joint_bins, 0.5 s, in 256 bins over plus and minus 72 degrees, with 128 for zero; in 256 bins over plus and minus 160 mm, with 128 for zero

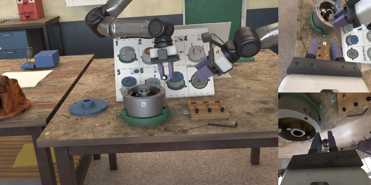R joints 46 31 -83 117 -143 78 -113, 393 -44 153, 25 22 -94, -32 94 13, 21. L joints 52 50 -90 114 -98 22 -15, 402 87 184, 12 -81 -58, -91 -32 26, 36. Torso joints 517. Base. Camera 1381 438 499, -80 -49 -34, -50 86 -7

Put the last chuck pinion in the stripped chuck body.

135 105 112 114 165 173 200 0 118 141 120 131 145 134 57 97 129 128 128 128
